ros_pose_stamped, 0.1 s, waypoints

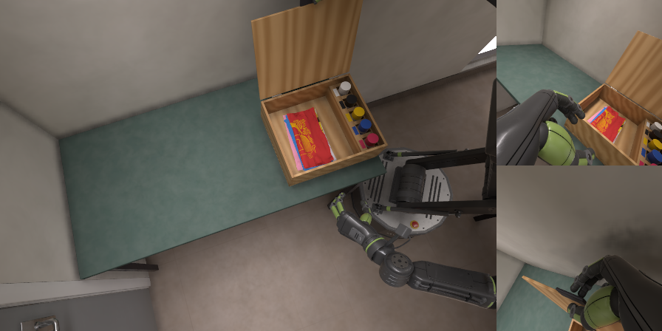R 739 -106 454, 40 80 -44, 74 -56 -36, 15, tips 15 32 124, 24 61 125, 6 62 125, -10 40 66, -22 39 59. L 451 420 288, 4 -81 -58, -100 -5 1, 46, tips 15 -17 125, 24 -77 125, 6 -77 125, -10 -40 66, -21 -39 59. Base. Camera 648 696 1194, 13 -30 -95, -95 -32 -3
right_pose: {position: {x: 0.7393, y: -0.1060, z: 0.4543}, orientation: {x: -0.798, y: -0.292, z: -0.381, w: 0.365}}
right_gripper: {position: 0.0147}
right_thumb: {thumb_x: 0.0148, thumb_y: 0.0319, thumb_z: 0.1244}
right_index: {index_x: 0.0241, index_y: 0.0615, index_z: 0.1252}
right_middle: {middle_x: 0.0063, middle_y: 0.0617, middle_z: 0.1255}
right_ring: {ring_x: -0.0101, ring_y: 0.0402, ring_z: 0.0659}
right_little: {little_x: -0.0215, little_y: 0.0390, little_z: 0.0592}
left_pose: {position: {x: 0.4512, y: 0.4203, z: 0.2882}, orientation: {x: 0.647, y: -0.611, z: 0.329, w: 0.317}}
left_gripper: {position: 0.0456}
left_thumb: {thumb_x: 0.0147, thumb_y: -0.0165, thumb_z: 0.1245}
left_index: {index_x: 0.0237, index_y: -0.0771, index_z: 0.1253}
left_middle: {middle_x: 0.0060, middle_y: -0.0772, middle_z: 0.1254}
left_ring: {ring_x: -0.0095, ring_y: -0.0400, ring_z: 0.0656}
left_little: {little_x: -0.0209, little_y: -0.0387, little_z: 0.0592}
base: {forward: 0.0000, left: 0.0000, turn_left: 0.000}

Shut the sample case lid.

right_pose: {position: {x: 0.7312, y: -0.0973, z: 0.4528}, orientation: {x: -0.794, y: -0.305, z: -0.390, w: 0.353}}
right_thumb: {thumb_x: 0.0148, thumb_y: 0.0323, thumb_z: 0.1244}
right_index: {index_x: 0.0236, index_y: 0.0617, index_z: 0.1255}
right_middle: {middle_x: 0.0062, middle_y: 0.0618, middle_z: 0.1254}
right_ring: {ring_x: -0.0103, ring_y: 0.0404, ring_z: 0.0654}
right_little: {little_x: -0.0215, little_y: 0.0391, little_z: 0.0596}
left_pose: {position: {x: 0.4516, y: 0.4208, z: 0.2884}, orientation: {x: 0.649, y: -0.609, z: 0.329, w: 0.316}}
left_gripper: {position: 0.0462}
left_thumb: {thumb_x: 0.0148, thumb_y: -0.0158, thumb_z: 0.1245}
left_index: {index_x: 0.0237, index_y: -0.0772, index_z: 0.1253}
left_middle: {middle_x: 0.0061, middle_y: -0.0765, middle_z: 0.1255}
left_ring: {ring_x: -0.0096, ring_y: -0.0399, ring_z: 0.0657}
left_little: {little_x: -0.0214, little_y: -0.0386, little_z: 0.0581}
base: {forward: 0.0001, left: 0.0000, turn_left: 0.000}
